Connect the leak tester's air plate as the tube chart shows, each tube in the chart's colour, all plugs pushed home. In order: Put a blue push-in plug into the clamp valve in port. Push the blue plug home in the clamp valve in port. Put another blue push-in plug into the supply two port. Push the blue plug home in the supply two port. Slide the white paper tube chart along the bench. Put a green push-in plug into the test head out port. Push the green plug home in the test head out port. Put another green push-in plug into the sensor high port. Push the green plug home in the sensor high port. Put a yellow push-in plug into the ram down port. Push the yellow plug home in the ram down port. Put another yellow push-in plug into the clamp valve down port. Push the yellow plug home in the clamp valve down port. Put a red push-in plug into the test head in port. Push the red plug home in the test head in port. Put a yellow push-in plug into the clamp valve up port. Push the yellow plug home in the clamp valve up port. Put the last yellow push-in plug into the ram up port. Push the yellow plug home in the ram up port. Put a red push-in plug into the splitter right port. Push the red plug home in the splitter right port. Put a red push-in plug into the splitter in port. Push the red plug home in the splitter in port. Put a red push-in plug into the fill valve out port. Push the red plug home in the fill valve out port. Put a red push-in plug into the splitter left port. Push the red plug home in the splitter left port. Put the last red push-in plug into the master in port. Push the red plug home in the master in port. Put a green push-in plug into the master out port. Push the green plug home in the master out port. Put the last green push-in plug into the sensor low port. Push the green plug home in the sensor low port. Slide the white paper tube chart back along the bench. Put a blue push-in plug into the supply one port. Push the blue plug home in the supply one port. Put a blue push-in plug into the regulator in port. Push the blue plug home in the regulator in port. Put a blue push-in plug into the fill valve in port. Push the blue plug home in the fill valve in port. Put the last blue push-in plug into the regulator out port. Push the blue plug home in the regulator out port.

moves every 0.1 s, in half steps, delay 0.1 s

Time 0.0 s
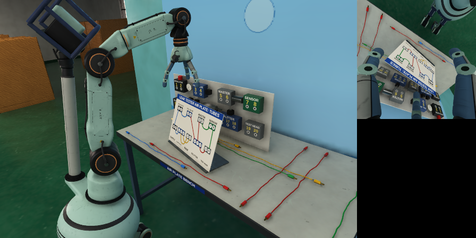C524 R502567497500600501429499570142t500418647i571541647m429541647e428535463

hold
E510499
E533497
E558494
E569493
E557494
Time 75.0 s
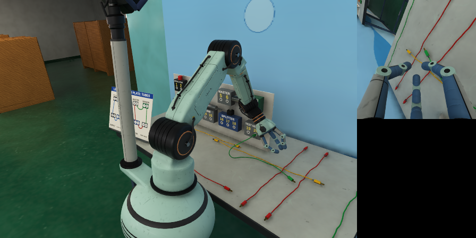C524 R608650486549571449453571553026t500479647i518511647m482510647e542537477

R504568483
R507556486499502502500
R508540488
R505524492500502500500
R503512495
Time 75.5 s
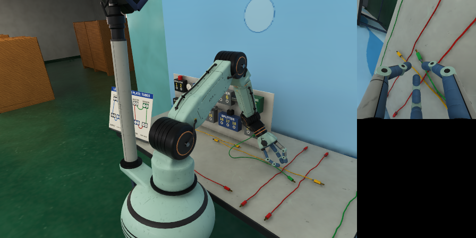C524 R609666482547570447453571553026t500479647i518511647m482510647e549548481

hold
hold
hold
R512516486
R523536472
R527546465
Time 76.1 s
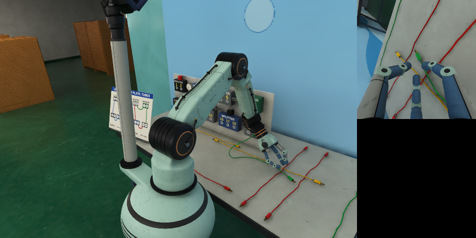C524 R611669481547570447454571553026t500479647i518511647m482510647e550551480

R526544467500498500500
R523534472
R516526479
R508512491
Ri501501500
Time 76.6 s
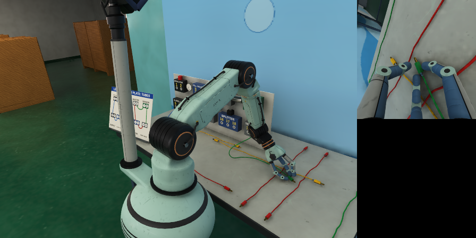C524 R617679473547570447453571553026t500479647i518511647m482510647e557558478

Rm499502500
hold
R500502500t500509500i491496501m509496501
Ri481491493m518491493
Ri483492493
R500500500i490497495m511498495
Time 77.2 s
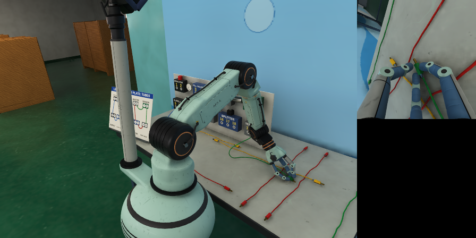C524 R618679473547570447453571553016t500483647i514507647m486507647e557559478

Ri492500497m508502497
hold
hold
hold
hold
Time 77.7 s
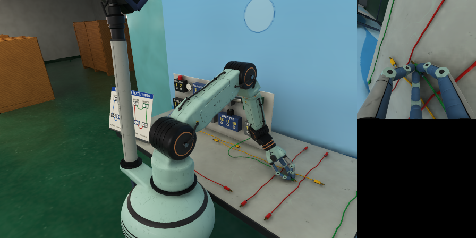C524 R618680473547570447453571553007t500488647i510503645m490504645e557558478

hold
R500490500
R500480500
R500468500
R500462500
R500472500
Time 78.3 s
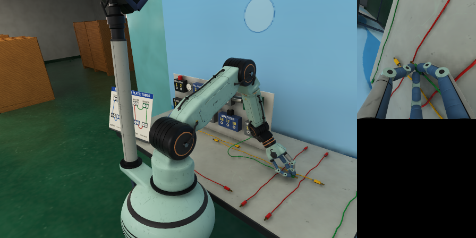C524 R618674473547570447453571553007t500488647i510503645m490505645e556555477

hold
hold
hold
R496482502501494503500
R491462506501486503500
R481448514499478504500
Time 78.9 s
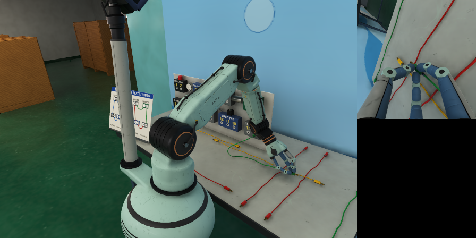C524 R617671473548571448452571552007t500488647i510503645m490505645e555551476

R474446521498472506500
R468444527498468506500
R466444530498466506500
R464448534498466506500
R464448534497466505500
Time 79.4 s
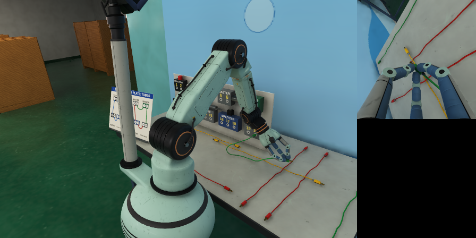C524 R611656479556573461437568537007t500488647i510503645m490505645e545535472

R463452535497464505500
R463454535497464505500
R463456535499464504500
R463456535499466504500
R464456536498466503500
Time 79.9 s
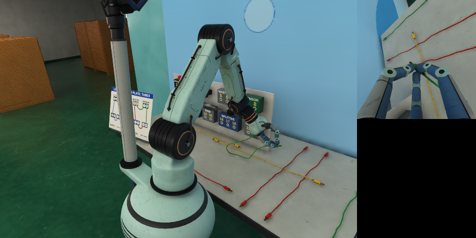C524 R601643489563575480426566512007t500488647i510503645m490505645e533522467

R466458537499464502500
R465460539500462500500
R465462539498464499500
R466462540498466499500
R467462543498464499500
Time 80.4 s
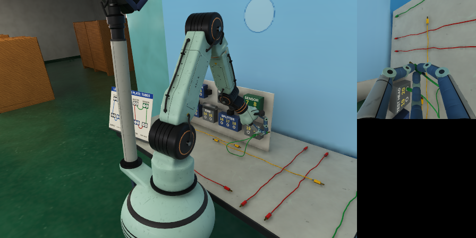C524 R591632500566575501426565485007t500488647i510503645m490505645e522512459

R467464543498464499500
R470466542499464497500
R472466546498464496500
R474468550498464496500
R480472552498466496500
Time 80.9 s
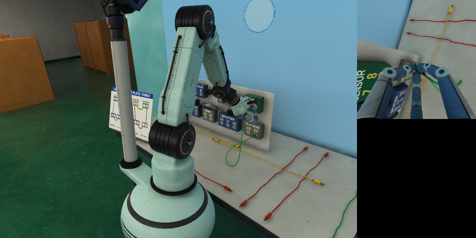C524 R582622512564574521437566461007t500488647i510503645m490506645e515507453

R488478552496468495500
R500486548496474495500
R509494542498480496500
R509500527499488497500
R508502513
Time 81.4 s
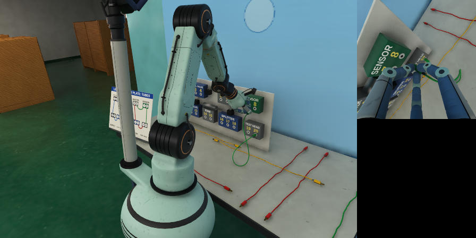C524 R580617525560572534451567444007t500488647i510503645m490506645e514507453

R506502506500498500500
hold
hold
hold
hold
R498498499498502499500
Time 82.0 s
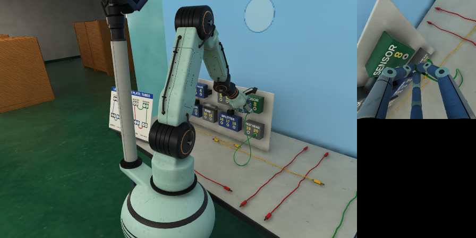C524 R581617528559572537454567442007t500488647i510503645m490506645e515508454

R498498499497504501500
R500498500496508502500
R502498501493510503500
R502498501493512507500
R502496504493514510500
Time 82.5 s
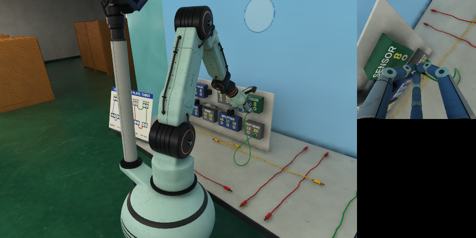C524 R581617528560574530449564443007t500488647i510503645m490506645e514508455

R504498505493512510500
R504498505493510510500
R504498505497508508500
R502498504498506506500
hold
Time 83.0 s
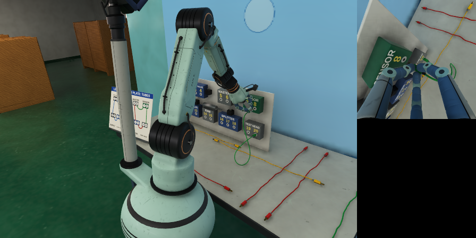C524 R582617529556580521439557445007t500488647i510503645m490506645e515509457

hold
hold
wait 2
R508498505498500503500
R514498512496500507500
R516498515496500507500
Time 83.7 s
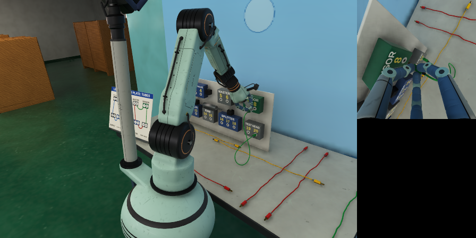C524 R583616529554582519437554445007t500488647i510503645m491506645e516510458

R515498514
R514500512
R512500510503498499500
R508500505507492493500
R504498501510486485500
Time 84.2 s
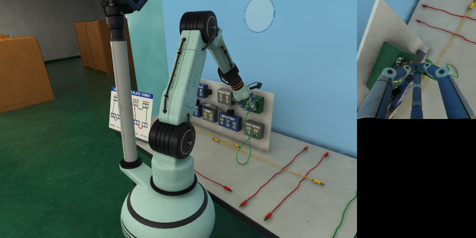C524 R586616533552583520437553444007t500488647i510504646m491507645e518512460

R497500498511484483500
R495502497513484484500
R497502498510486488500
R497502498507490493500
R498502499505494496500
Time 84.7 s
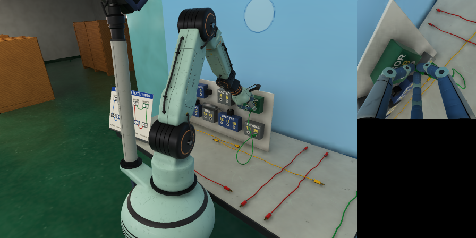C524 R586616533559573534451566442007t500488647i510503646m491507645e517510457

hold
hold
hold
hold
Ri492498497m507494498
Ri483494490m515489492
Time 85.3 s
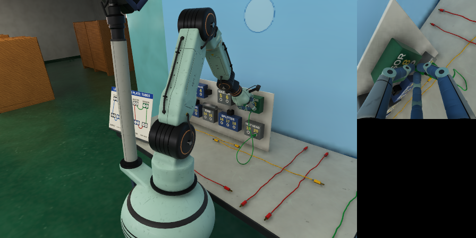C524 R586616533559572537454568443007t500488647i510503646m491507645e517509457

hold
Rt500501499i483496490m515492491
Rt500503498
Rt500504498
Rt500504498
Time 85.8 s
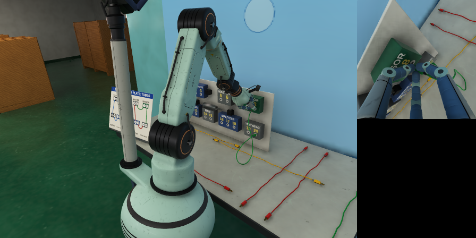C524 R586616532559572537454568443005t500488646i510501645m491504645e517509456

hold
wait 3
R506500506
R510502511
R510502511
R508500510t500496502
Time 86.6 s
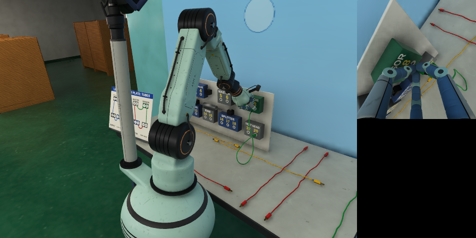C524 R586616533559572537454568443003t500491645i510501646m491504645e518510457

Rt500494504
Rt500493504
R503500502t500495503
Rt500501500
Rt500503498
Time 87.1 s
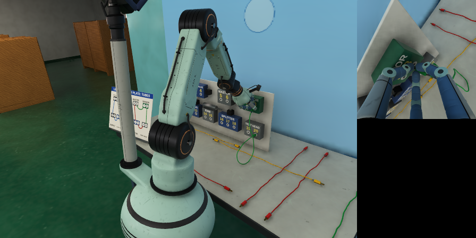C524 R587616534559572537454568442007t500486648i510501645m491504645e518510458

hold
Rt500503497
Rt500503497
Rt500503498
R498500499t500500501
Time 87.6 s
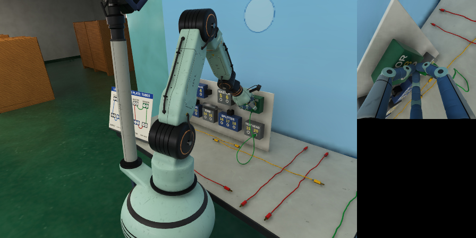C524 R587617534559572537454568442004t500490645i510501645m491504645e518510458

R489498488
R482498481t500499502
R478498479
R480500482
R484502487
